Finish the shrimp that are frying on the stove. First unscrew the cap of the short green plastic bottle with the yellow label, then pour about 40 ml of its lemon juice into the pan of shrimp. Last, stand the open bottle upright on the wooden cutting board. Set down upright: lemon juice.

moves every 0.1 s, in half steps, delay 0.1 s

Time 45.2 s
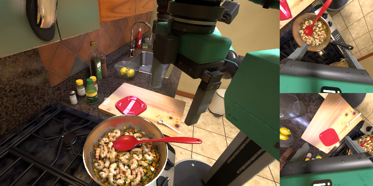C536 R527555415500600499541500409110e586517486 L518541303500600500542500409110e586500240

R504498499 L504498499
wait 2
Re496496501 L502500498e496496499
Re495492503 Le494492497
R502500498e495490503 Le495490495
Re495488503 L504500499e495488495
Re495486503 Le495486495
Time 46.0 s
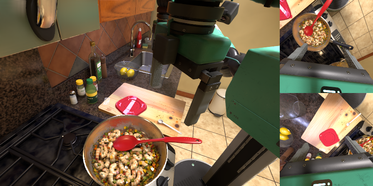C536 R527556415500600499541499409110e586516487 L518541303500600500542500409110e586498240

Re495484505 Le493484495
Re497480506 Le493482495
R504498499e497476504 Le493480493
Re497474504 Le491478492
Re495472503 Le491476492
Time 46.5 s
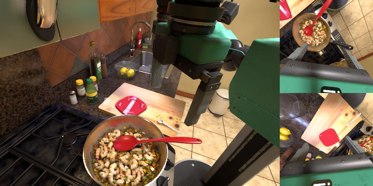C536 R527556415500600499541500409110e585510488 L518541303500600500542500409110e585493238

Re495470503 Le491476492
Re497468504 Le491478492
R504498501e498468502 Le491478494
Re496468501 Le491478494
Re494466501 Le491478494
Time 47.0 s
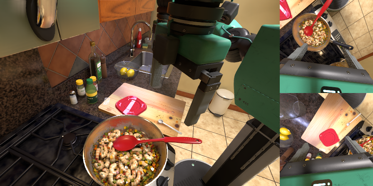C536 R527556415500600499541500409110e585502488 L518541303500600500542500409110e583486236

Re494464501 L504498499e491476494
R504498499e494464501 Le490476496
Re492466501 Le490478496
R504496499e490466500 L504498499e490478496
Re490464500 Le490478496
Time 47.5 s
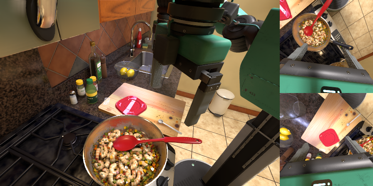C536 R527556415500600500541500409110e584492489 L518541303500600500542500409110e581480234

Re490466500 L504498499e490478498
Re488468500 Le492478499
R504496499e488470500 Le490480498
Re488472500 L504496499e490480498
Re488476500 Le492484499
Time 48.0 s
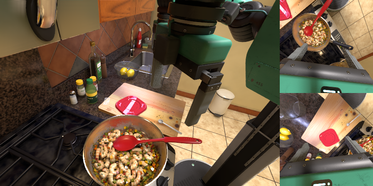C536 R527555415500600500541500409110e582480489 L518541303500600500542500409110e579472233

Re490484500 Le494488501
R504496499e492490501 Le494492501
Re494492501
hold
hold
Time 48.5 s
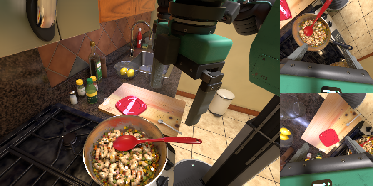C536 R527556415500600500541500409110e580477489 L518541303500600500542500409110e578470233

hold
R502496498498500500482
R500500498496504499500
R499504496494510501500
R495508493490518500500
R491514491484524497500
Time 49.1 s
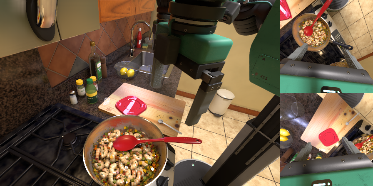C536 R527556415500600497538497407092e581477489 L518541303500600500542500409110e578470233

R486520488478532496500
R482524487474540498500
R478528484470548497500
R477532482466552497500
R474534484464554496500
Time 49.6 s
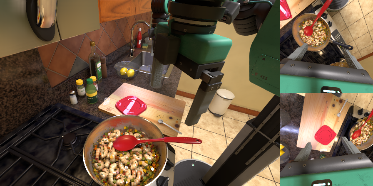C536 R522563412498597476506477403092e583477489 L518541303500600500542500409110e578470233

R472532483464556496500
R468530485466556497500
R468532487466556497500
R465534488466554497500
R463534492466554497500
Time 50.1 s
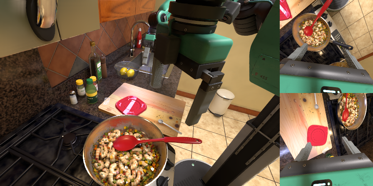C536 R513572408482585451459448425092e583479490 L518541303500600500542500409110e578470233

R461534494466556495500
R458536495467556493500
R456538499467556493500
R453538501467556493500
R455540503467556493500
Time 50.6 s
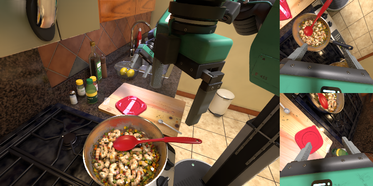C536 R500584407456568441426435481092e573487489 L518541303500600500542500409110e578470233

R453540505467556493500
R450538506466554495500
R448538508464552494500
R446538508462550496500
R446538509460550498500
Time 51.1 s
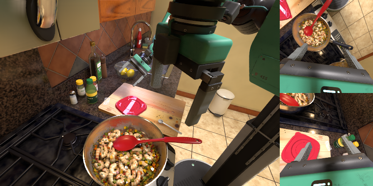C536 R487594408434555448426442534092e565498488 L518541303500600500542500409110e578470233

R444538509458550499500
R442540511456550499500
R440540511456548499500
R441538513457546501500
R447534512461544502500
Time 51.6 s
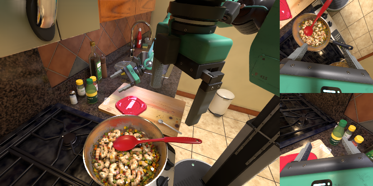C536 R471605411415538465452468581092e558519484 L518541303500600500542500409110e578470233

R454530511465540501500
R462526508472532499500
R471520505478524500500
R481512503484518501500
R489506502490512500500
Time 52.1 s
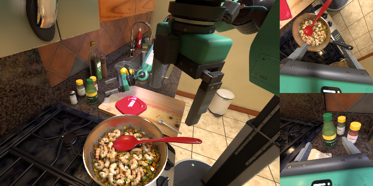C536 R458614414406530484482495598092e553535478 L518541303500600500542500409110e578470233

R496502501496506499500
R500498500498502500500
R502496498
hold
hold
hold
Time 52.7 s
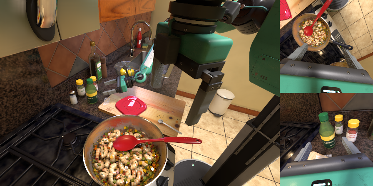C536 R456615415405529488487501599092e553538477 L518541303500600500542500409110e578470233

R504496499
R505494497
R504494499
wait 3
R498500498
R490504498
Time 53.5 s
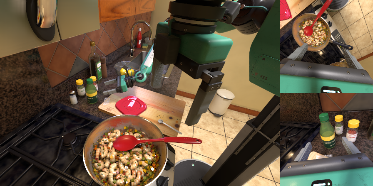C536 R457615415405529488487500599092e553537477 L518541303500600500542500409110e578470233

R478506496
R466510497
R454516495
R446520493e477532466
R444522495
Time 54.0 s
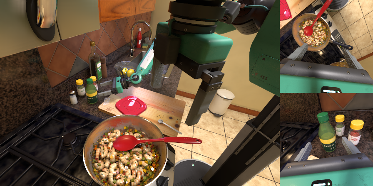C536 R449618414405529488487501599092e551542474 L518541303500600500542500409110e578470233

R444520495
R454518497502500500500
R462512496
R476510496
R486504498
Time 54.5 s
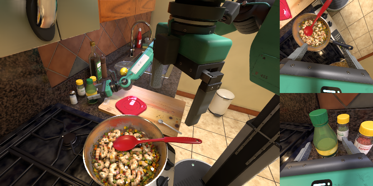C536 R435624413405529488487500599092e546550465 L518541303500600500542500409110e578469233

R494498499
hold
hold
R504498501500500502460
R504498501500500502460
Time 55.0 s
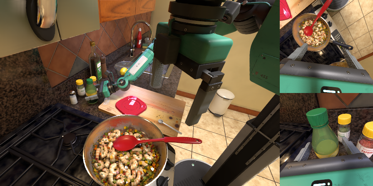C536 R432625413405529488487500599092e545552463 L518541303500600500542500409110e578469233

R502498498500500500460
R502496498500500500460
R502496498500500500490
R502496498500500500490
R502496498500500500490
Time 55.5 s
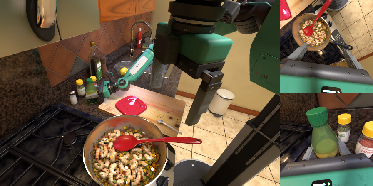C536 R432625413405529488487500599060e545552463 L518541303500600500542500409110e578469233

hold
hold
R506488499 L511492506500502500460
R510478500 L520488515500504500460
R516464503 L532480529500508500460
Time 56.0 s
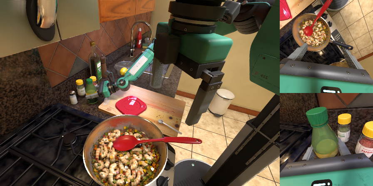C536 R432624413405529488487500599060e545551464 L519541303500600500541500409108e578469233

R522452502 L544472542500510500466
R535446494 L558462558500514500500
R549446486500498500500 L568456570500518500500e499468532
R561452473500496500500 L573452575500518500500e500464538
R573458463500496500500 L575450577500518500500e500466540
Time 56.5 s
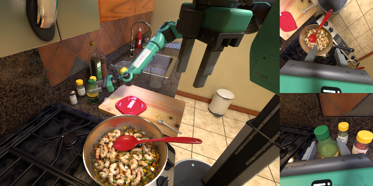C536 R440613412405529488487500599061e547542471 L530533316500600500531500405052e578463238

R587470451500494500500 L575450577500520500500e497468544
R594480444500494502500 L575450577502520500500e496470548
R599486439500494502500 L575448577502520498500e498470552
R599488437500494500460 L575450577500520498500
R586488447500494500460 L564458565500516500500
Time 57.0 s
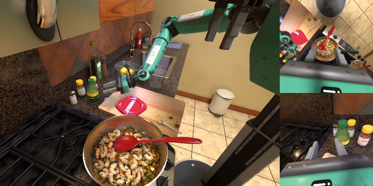C536 R462606399406529483482500598050e551537476 L550519338500600500513500401052e579453250

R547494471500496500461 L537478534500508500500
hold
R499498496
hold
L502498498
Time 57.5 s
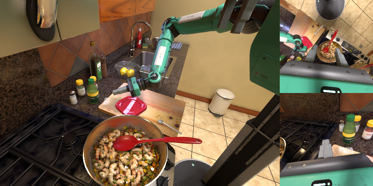C536 R473605392406529480479500598000e552538476 L558514346500600500506500400052e578450256

hold
R504496501500500500540
R502500502500500500540
R495502507500500500540
R489506518500502500540
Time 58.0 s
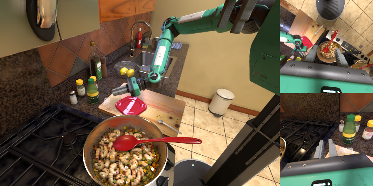C536 R473605392406529480479500598025e552538476 L558514347500600500506500400052e578450256

R481510531500504500540
R475518543500504500527
R469522552500506502500
R464524557500506502500
R462526557500506500500
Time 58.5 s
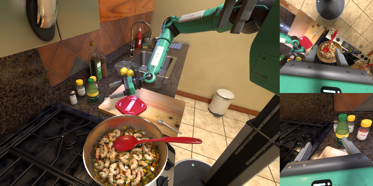C536 R467609401406529483483500598092e553537477 L557514346500600500506500400052e578450256

R467522553500506500500
R473518544
R481512531500504500500
R489506520
R496502512
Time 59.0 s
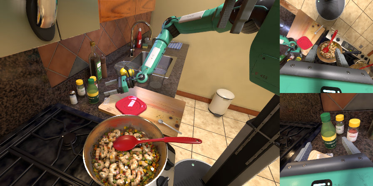C536 R458615414405529487487500599092e553538477 L557514346500600500506500400052e578450256

hold
hold
R502498500
R494500499
R485504495
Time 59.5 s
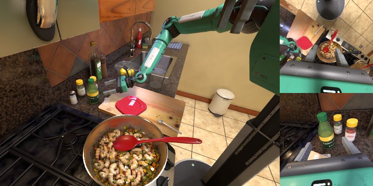C536 R457616416405529488488500599092e553538477 L558514346500600500506500400052e578450256

R471510493
R459514493
R445518491
R437522490
R441520490
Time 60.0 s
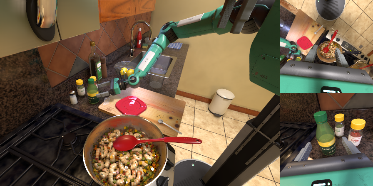C536 R445621415405529488488500599092e550544472 L557514346500600500506500400052e578450256

R450516494
R466510497e480518472
R480506497
R492500497
hold
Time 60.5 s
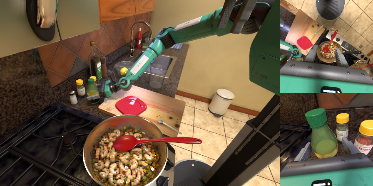C536 R434625413405529488488500599092e545551465 L557514346500600500506500400052e578450256

R502496500502500500500
R502496500502500500460
R502498498500500500460
R504498499500500500460
R504496499500500500460
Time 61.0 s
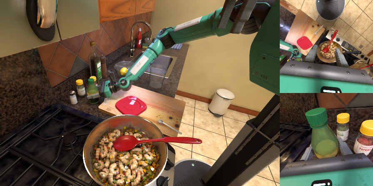C536 R434625413405529488487500599060e545551464 L557514346500600500506500400052e578450256

R504496501500500500490
R502496498500500500490
R502496498500500500490
hold
hold
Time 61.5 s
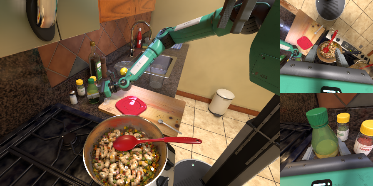C536 R434625413405529488488500599060e545551464 L557514346500600500506500400052e578450256

hold
hold
R506488501 L505502497500502500500
R510480500 L505504497500506500500
R516466501 L505508497500510500500
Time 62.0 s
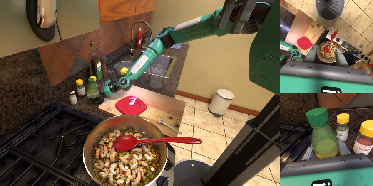C536 R435623414405529488488500599060e546550466 L557515346500600500504500400052e578450256

R523454498 L505510497500512500500
R534444493 L505516497500516500500
R545444485500498500500 L507518497500520500500
R561450475500496500500 L507520497500524500500
R573456463500496502500 L505522497500526502500
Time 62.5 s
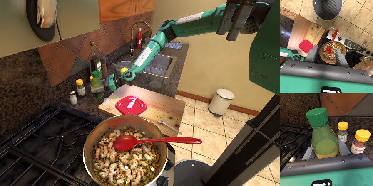C536 R443612412405530488487500599060e548542472 L558519346501600500490500401052e576453255

R585468451500494502500 L505524495502524502500
R592478442500494500500 L505524495502524500500
R597486437500494500500 L503524494500524500500
R600488435500494502500 L503524496500526500500e489518502
R602488435500492502500 L505524497500526500500
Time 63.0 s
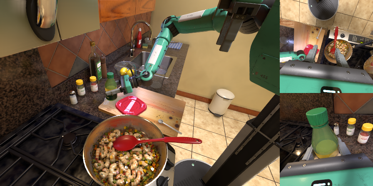C536 R466606398406530483482500598060e552537476 L558525345500600500467500406052e573460254

R602486435500492500500 L507524497500524500500
R601488437500492500500 L504524499500524500500
R600488435500492502500e498528488 L502524498500524500500
R600488435500494502500 L503526496500524500500
R600486435498494500500 L505526497500524500500
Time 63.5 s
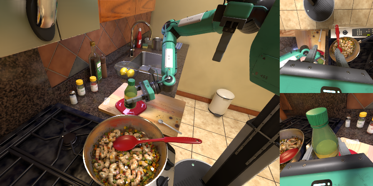C536 R495603379407529476475499597060e553544474 L558533345500600500444500417052e570466253

R600488435498492500500 L505526497500524502500
R599488437500492502500 L504526499500524502500
R601488437500494500500 L504526499500524500500
R600488435500494500500 L504528499500524500500
R598488435500494500500 L504528499500526500500
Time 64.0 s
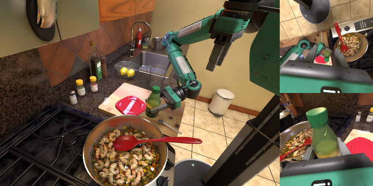C536 R519601364409530471469500595060e555556469 L558540344500600500428500430052e567471253

R599488437500492500500e518572450 L504528499500526500500
R597488439500492500500e520570449 L506530501500524500500e491518503
R590490444500494502500e527568448 L506532501502524500500
R577490452498496502500 L506534501502524500500
R561492461498496500500 L504540499500524500500
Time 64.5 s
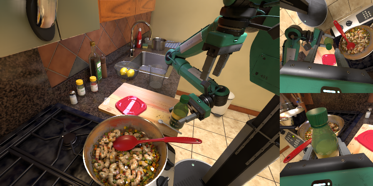C536 R544598348411529465464500593060e562576455 L558549345500600500414500449052e565477254

R543494472500496500500 L504548499500522500500
R527496482 L502550500500520500500
R516498490500498500500 L502548500500518502500
L502542500500514502500
L504530499500510500500
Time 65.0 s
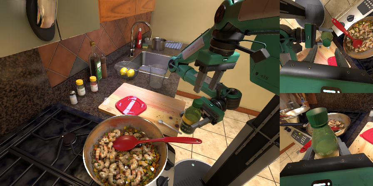C536 R552598342412529463462500592060e567584448 L558562345500600500406500466052e562485255

L504520499500506500500
hold
hold
hold
hold
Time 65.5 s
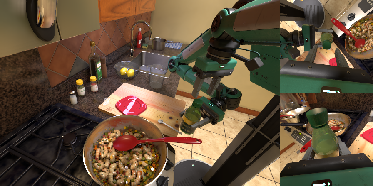C536 R552598342412529463462500592060e567584448 L558566345500600500405500470052e562488255

hold
L507498497
L507496497
R504498499
hold
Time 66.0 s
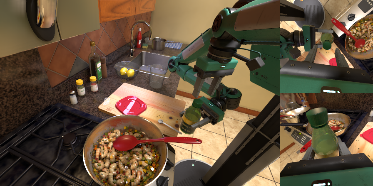C536 R552598342412529463462500592060e567584448 L559565345500600500405500470052e562488255

hold
L502506500
L502514500
L502524500
L500532500
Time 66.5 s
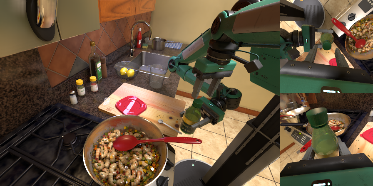C536 R552598342412529463462500592060e567584448 L558568345500600500405500470052e561489256

L500536500
L500534500e496514501
L502526500
L502516500502500502460
L504508501502500502460
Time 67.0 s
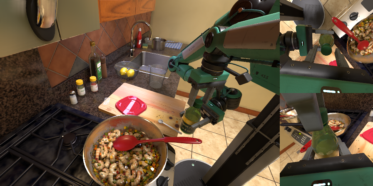C536 R552598342412529463462500592060e567584448 L558577345500600500405500470048e560494257

L504500499500500500460
L502498498500500500469
L502498498500498500500
L504498499500478500500
L504498499500452500500
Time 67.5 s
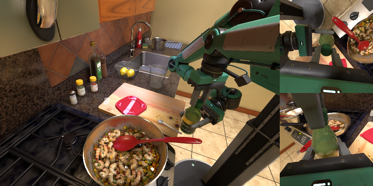C536 R552598342412529463461500592060e567584449 L558577345500600500405500468030e560494257

R502498500 L504498499500422500500
L502498498500400500500
R502498500500504500500 L504498499500392500500e501490504
L504498499500390500500
L504498499500390500500
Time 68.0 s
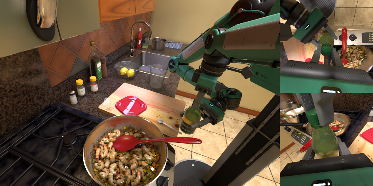C536 R552598342411529464462500593060e567584448 L557577345499600500459499409030e560493258

L504496499502390500500
L504498499502390500500
L504498501502390500500
L504498501502390500500e500494498
L504498501502390500500
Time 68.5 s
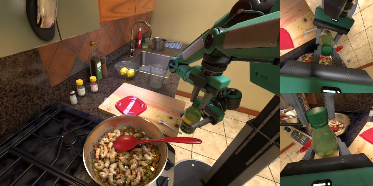C536 R552598343411529464462500593060e567585448 L558577345500600499564499423030e560491258

L504498501502390500500
L504498501504390501500e502494498
R503498496 L504498501504390503500
L502498500502390502500
L502498502502390502500
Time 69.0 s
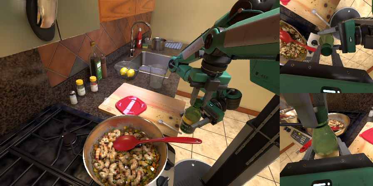C536 R552598343411529464462500593060e567584448 L558577345500600499599500515030e560488259

L502498502502390502500e502488500
L502498502502390502500
L502496500501388504500
L502496500501390504500
L500498500502390502500e503484505
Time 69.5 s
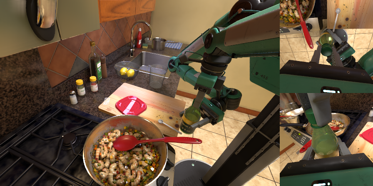C536 R552598343411529464462500593060e567584448 L558576345501600499548500588030e561486260

L500498500502390502500
L500498500499390504500
L502498500499390504500
L502498498500394502500
L502498498500412502500
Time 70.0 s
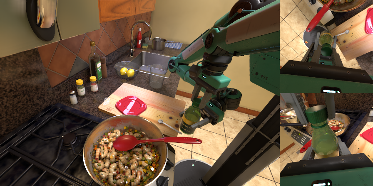C536 R552598342412529464462500593060e567585448 L558576345500600500450500587030e562482262

L502498498500436500500
L502494498500466500500
L502490498
L502488498
L504488499500500500500
